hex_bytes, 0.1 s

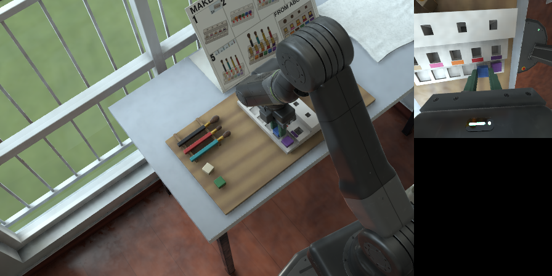R 86 1193 662, 10 99 -12, 60 -15 -78, 25. Base. Camera 1251, -9 88 47, 99 10 0

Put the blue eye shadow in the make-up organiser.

8097FE8157F37F780DFFF800800800
